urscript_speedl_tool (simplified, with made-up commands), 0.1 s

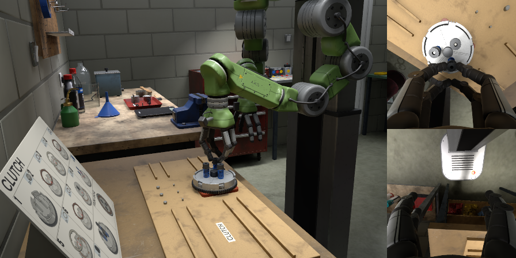R 197 374 1285, 0 100 0, 38 0 -93, 126, tips 18 -74 147, 18 74 147, -18 74 147, -18 -74 147. L 62 336 932, 0 100 0, -81 0 59, 14, tips 18 15 147, 18 -15 146, -18 -6 144, -18 7 144. Base. Camera 430, -1 26 97, 100 4 0

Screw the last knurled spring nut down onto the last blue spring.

right: speedl(in_tool([0.000, 0.000, 0.000, 0.00, 0.00, 0.00]), a=5)
right: rq_move(0)
right: set_thumb([0.000, 0.000, 0.000])
right: set_index([0.000, 0.000, 0.000])
right: set_middle([0.000, 0.000, 0.000])
right: set_ring([0.000, 0.000, 0.000])
left: speedl(in_tool([-0.003, -0.001, -0.005, 0.00, 0.00, 0.00]), a=5)
left: rq_move(224)
left: set_thumb([0.000, 0.023, 0.005])
left: set_index([0.000, -0.026, 0.005])
left: set_middle([0.000, -0.016, 0.006])
left: set_ring([0.000, 0.016, 0.006])
set_base([0.000, 0.000, 0.00])
